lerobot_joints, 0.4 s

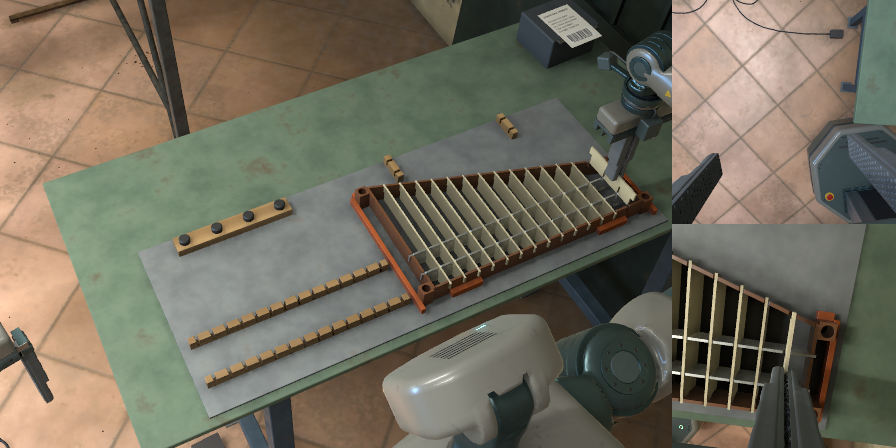R joints 115 99 -105 98 -92 100 12, 378 -702 79, 0 0 -100, -21 -98 0, 2. L joints 129 60 -110 112 -68 97 -131, 505 363 239, 0 0 -100, 0 -100 0, 128. Torso joints 631. Base. Camera -139 324 1257, 49 -38 -79, -61 -79 0
{"right_j1.pos": 114.8, "right_j2.pos": 98.6, "right_j3.pos": -105.3, "right_j4.pos": 98.0, "right_j5.pos": -92.2, "right_j6.pos": 99.7, "right_j7.pos": 11.8, "right_grip.pos": 1, "left_j1.pos": 128.7, "left_j2.pos": 60.4, "left_j3.pos": -109.7, "left_j4.pos": 111.7, "left_j5.pos": -67.6, "left_j6.pos": 96.7, "left_j7.pos": -130.6, "left_grip.pos": 100, "t1.pos": 630.7, "forward.pos": 0.0, "left.pos": 0.0, "turn_left.pos": 0.0}

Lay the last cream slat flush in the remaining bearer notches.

{"right_j1.pos": 114.6, "right_j2.pos": 98.8, "right_j3.pos": -105.4, "right_j4.pos": 98.1, "right_j5.pos": -92.2, "right_j6.pos": 99.1, "right_j7.pos": 11.7, "right_grip.pos": 0, "left_j1.pos": 128.7, "left_j2.pos": 60.5, "left_j3.pos": -109.7, "left_j4.pos": 111.7, "left_j5.pos": -67.5, "left_j6.pos": 96.7, "left_j7.pos": -130.6, "left_grip.pos": 100, "t1.pos": 630.8, "forward.pos": 0.1, "left.pos": 0.0, "turn_left.pos": 0.0}
